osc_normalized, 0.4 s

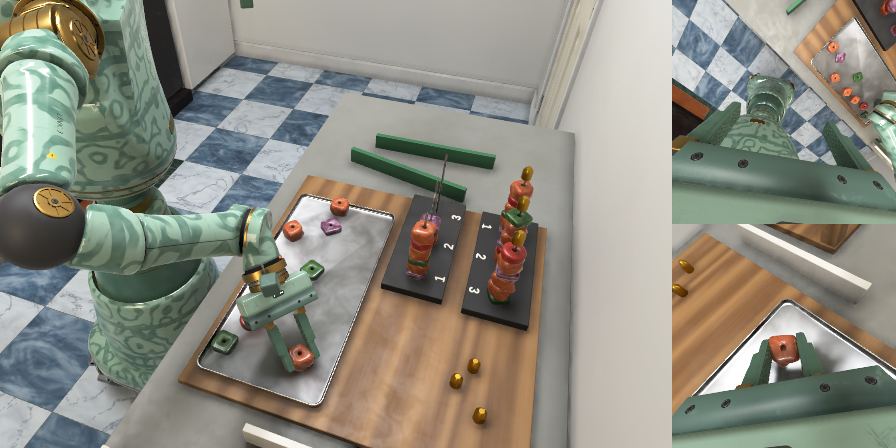R 359 -561 856, 27 -65 -72, -93 -38 -1, 33. L 342 -67 1237, 0 0 -100, 0 -100 0, 110. Base. Camera 340 -984 1539, 12 71 -69, 98 -17 0

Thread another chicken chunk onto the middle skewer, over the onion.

[0.085, 0.069, 0.190, 0.002, 0.003, 0.052, 0.48, 0.000, 0.000, 0.000, 0.000, 0.000, 0.000, -1.00, 0.000, 0.000, 0.000]
